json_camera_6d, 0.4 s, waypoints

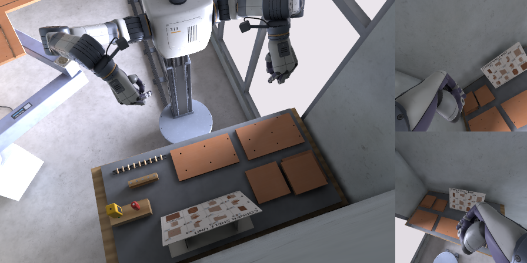R -160 -126 869, 47 -4 88, 29 95 -11, 0, tips 21 44 81, 17 48 124, 6 43 74, -10 40 66, -22 39 59. L 238 -169 869, 0 43 90, -32 -86 41, 0, tips 21 -44 81, 17 -48 125, 6 -44 74, -10 -40 66, -22 -39 60. Base. Camera 1412, 0 -43 -90
{"right": {"position": [-0.160, -0.126, 0.869], "rotation": [0.830, -0.312, -0.462, 0.294, 0.949, -0.113], "gripper": 0.000, "thumb": [0.021, 0.044, 0.081], "index": [0.017, 0.048, 0.124], "middle": [0.006, 0.043, 0.074], "ring": [-0.010, 0.040, 0.066], "little": [-0.022, 0.039, 0.059]}, "left": {"position": [0.238, -0.169, 0.869], "rotation": [-0.949, 0.286, -0.137, -0.317, -0.858, 0.405], "gripper": 0.000, "thumb": [0.021, -0.044, 0.081], "index": [0.017, -0.048, 0.125], "middle": [0.006, -0.044, 0.074], "ring": [-0.010, -0.040, 0.066], "little": [-0.022, -0.039, 0.060]}, "base": [0.000, 0.000, 0.000]}

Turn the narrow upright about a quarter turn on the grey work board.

{"right": {"position": [-0.098, -0.106, 0.947], "rotation": [0.405, 0.408, -0.818, 0.293, 0.790, 0.539], "gripper": 0.000, "thumb": [0.021, 0.044, 0.081], "index": [0.017, 0.049, 0.124], "middle": [0.006, 0.043, 0.074], "ring": [-0.010, 0.040, 0.066], "little": [-0.021, 0.039, 0.060]}, "left": {"position": [0.238, -0.169, 0.869], "rotation": [-0.948, 0.286, -0.137, -0.317, -0.857, 0.405], "gripper": 0.000, "thumb": [0.021, -0.044, 0.081], "index": [0.017, -0.047, 0.125], "middle": [0.006, -0.044, 0.074], "ring": [-0.010, -0.040, 0.066], "little": [-0.023, -0.039, 0.060]}, "base": [0.000, 0.000, 0.000]}
